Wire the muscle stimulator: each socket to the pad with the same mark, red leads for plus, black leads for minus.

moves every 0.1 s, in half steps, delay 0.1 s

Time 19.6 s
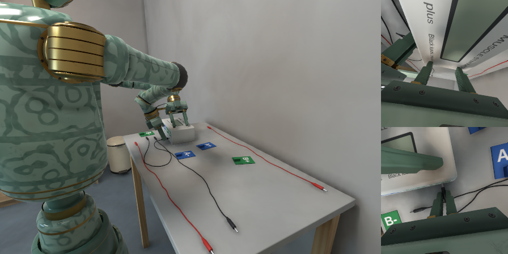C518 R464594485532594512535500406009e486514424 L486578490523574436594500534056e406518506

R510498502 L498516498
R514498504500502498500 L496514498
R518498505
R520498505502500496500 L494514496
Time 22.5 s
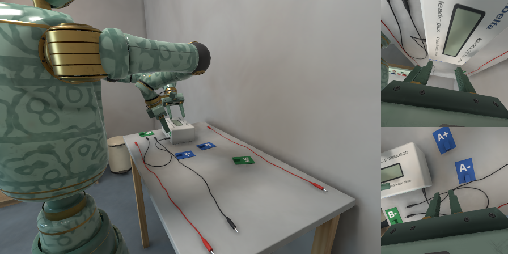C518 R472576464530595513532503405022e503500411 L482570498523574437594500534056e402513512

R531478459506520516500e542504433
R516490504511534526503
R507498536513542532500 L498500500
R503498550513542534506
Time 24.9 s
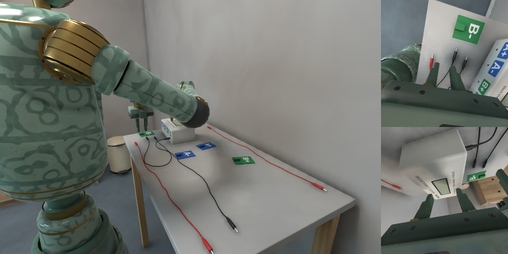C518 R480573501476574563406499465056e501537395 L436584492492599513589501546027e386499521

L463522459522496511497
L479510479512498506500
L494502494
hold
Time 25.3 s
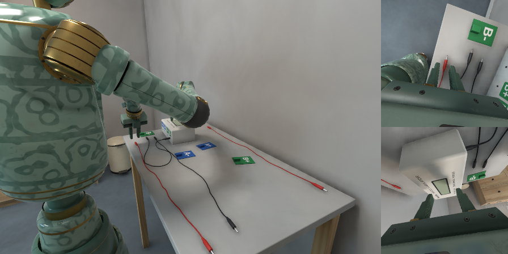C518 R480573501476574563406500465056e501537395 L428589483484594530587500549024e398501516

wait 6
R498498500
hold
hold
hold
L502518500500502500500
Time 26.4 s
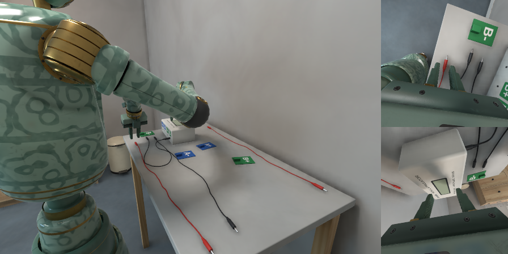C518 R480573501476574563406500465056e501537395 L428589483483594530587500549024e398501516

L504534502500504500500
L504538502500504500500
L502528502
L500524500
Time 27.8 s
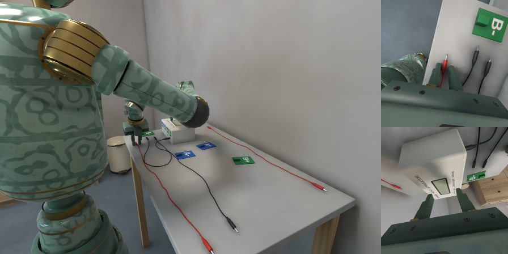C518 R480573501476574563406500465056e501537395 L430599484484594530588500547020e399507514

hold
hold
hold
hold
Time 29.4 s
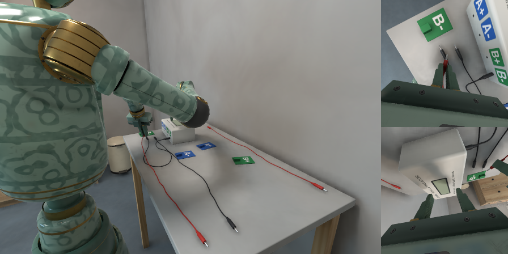C518 R480573501476574563406500465056e501537395 L440590493509594532596501471009e397493516

L525492521500558500500
L525492521500558498500
L525492521500558498500e462500517
L527492519500558500500e457516519
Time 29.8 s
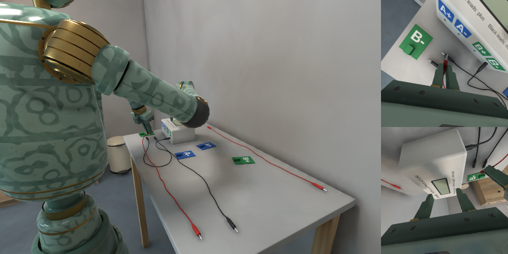C518 R480573501476574563406500465056e501537395 L446589498522594526575500434009e393489518

L525494519500558500500e455520519
L523494519500554500500e460516515
L518494515500548500500e470512511
L512494510500530500500e480508507
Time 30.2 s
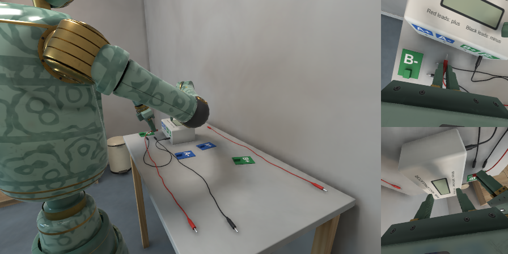C518 R480573501476574563406500465056e501537395 L451588502530594515544500410009e384492522

Le494502502
hold
hold
hold
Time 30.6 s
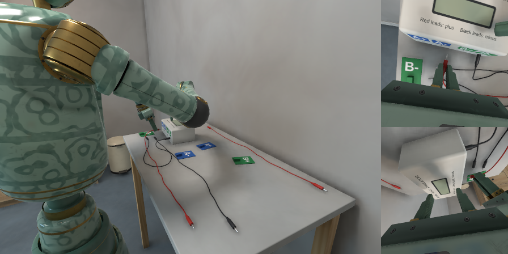C518 R480573501476574563406500465056e501537395 L452587503532594512535500407009e382493523

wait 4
R496514508 L507508478
R495526518 L519516457
R495532522 L525522453
R495530520500500498500 L525520463
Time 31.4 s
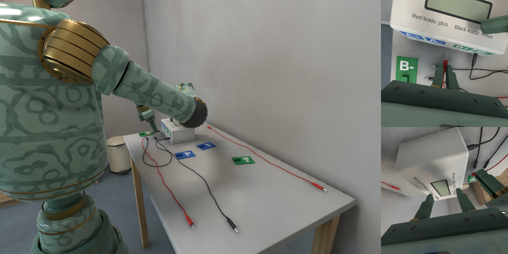C518 R479576503476574563406500465056e499538396 L453589499532594512536500407009e386495521

R496528512 L521516479
R498522504 L518510497
R500518498 L514506506
L514502508
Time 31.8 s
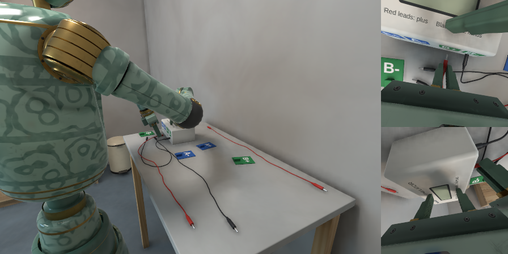C518 R479580506476574563407500464056e496539399 L458593494532594512536500407009e392498519

L516500508
R500518498498500498500 L516500506
L510500506
hold
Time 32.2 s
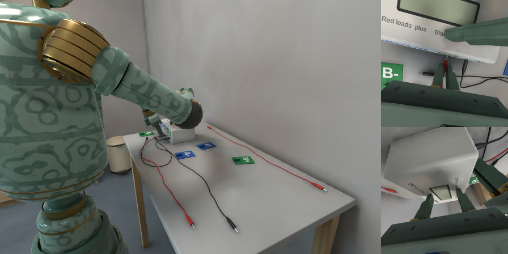C518 R479580506476573563406500465055e496539399 L461593495531594512536500407009e393498518

L504498502500502498500
hold
hold
L510498504
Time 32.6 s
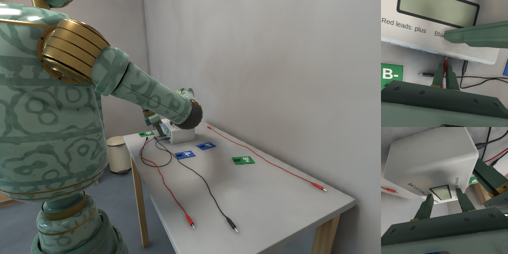C518 R479580506475573563407499464055e496539399 L461593495531594512535500406009e393498518

R498516498 L516498506
R496516498 L520498507502502496500
L520498507
R494514498 L524498509502500494500
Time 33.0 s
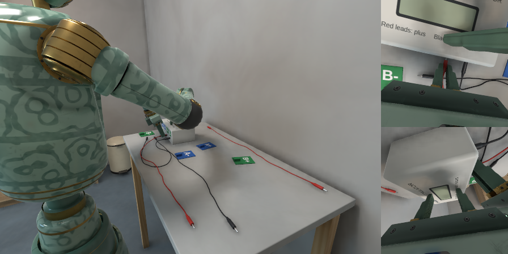C518 R479580506476573564406500465055e496539399 L462593496531594512535500406009e394498518

L526498509502500492500
L522498507
R496514498
hold
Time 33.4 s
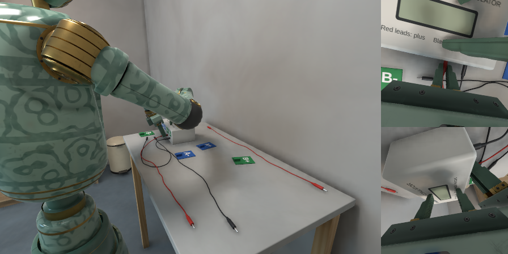C518 R478580506476574563406500465055e496539399 L463593496532594512535500407009e395499517

hold
L506498502500502498500
L496498498500500500500
L494500496500500500500
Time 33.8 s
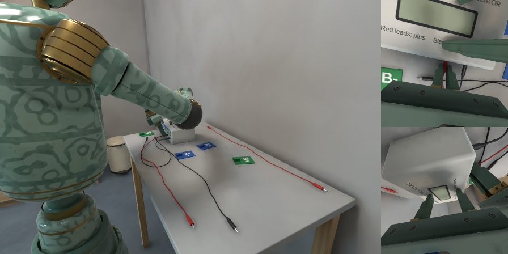C518 R478580506476574563406500465055e496539399 L463593496532594512535500406009e395499518

hold
hold
L496500496498502502513
hold
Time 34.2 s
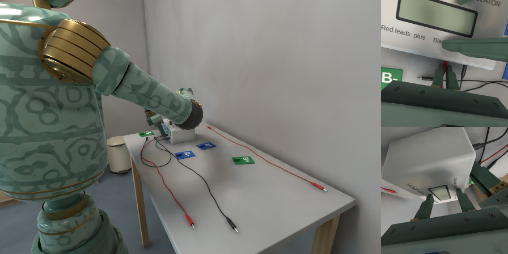C518 R478580506475573563407499464055e496539399 L463593496532594513535500407009e395499518

hold
hold
R500506498 L498492500
R500492498 L496482500
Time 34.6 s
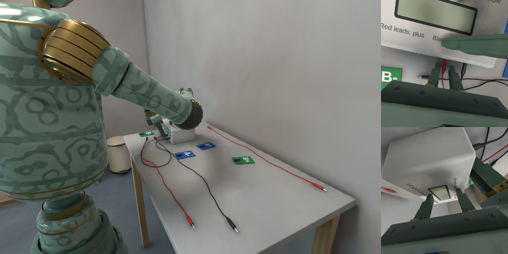C518 R478580506476573563407500465055e496539399 L463593496532594512535500406022e394499518

R504476492 L488466496500498500500
R509462480 L474448493500494500500
R503466460 L464452493500480500500
R488478444500504500500 L464476497500462500500
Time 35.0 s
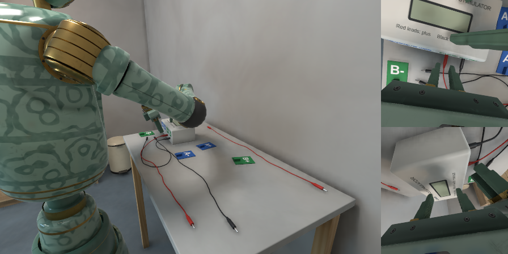C518 R479575503477574563406500465056e499538397 L459585495532594513538500407022e391494519

R472492435500506500497 L466500503500448500500
R462498435500506500500 L466510505500442500500
R456500437500508500497 L462514505500440500500
R452500437500508500500 L460516503502442500500
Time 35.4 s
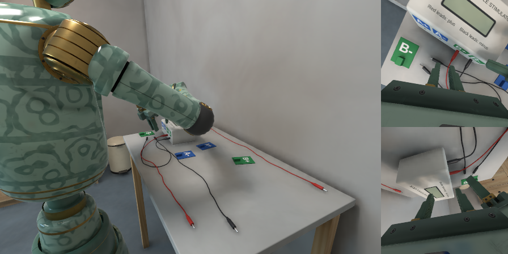C518 R474573490480574564405501469050e503540386 L452585496525594523569500428022e390493520

R452504439498508500500 L460516503502444500503
R456510441500508500500 L462514503500442500500
R462516449500506502500 L464514503500444500500
R471518459500504502500 L464514501500448500500
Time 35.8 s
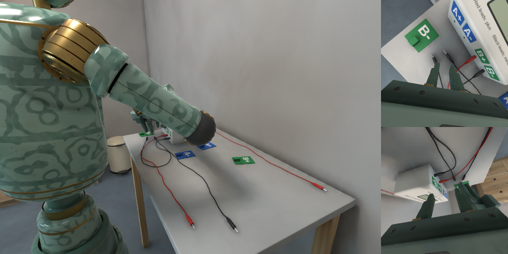C518 R466574479484574565403501474050e503543377 L445588496515594531590500457025e390497520

R481514477 L472510501500462502500
R492506490 L486504500500482502500
hold
hold
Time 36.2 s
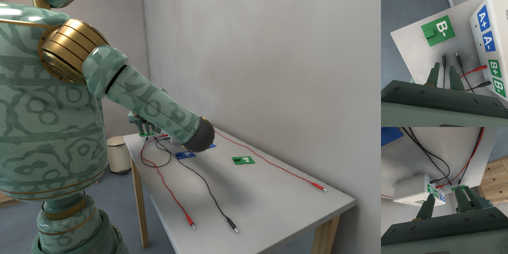C518 R461577473484574565403500476050e502546373 L439590497505594533599500483025e390500520

hold
L500508506500484500500
L498518512500470498500
L498524512500462498500
L498524512502464500500
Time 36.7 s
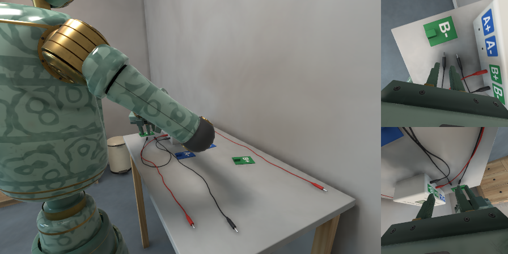C518 R461577473484574565403500476050e502546373 L439592498502594534600500494025e391502519

L498522508502476500500
L500520504500490500500
L500522502
L500520500
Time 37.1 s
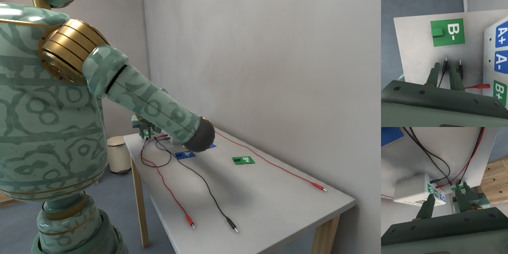C518 R461577473484574565403500476050e502546373 L439597500496594534599500512025e392507518

L500512500
L500506498
L500506498500500500495
R500500500
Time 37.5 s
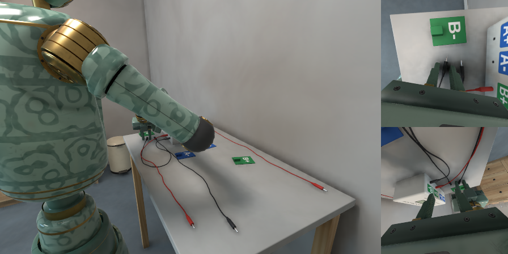C518 R461576473484574565403500476050e502546373 L439599500496594534599500512025e392508518

hold
hold
L496506498498502500481
hold
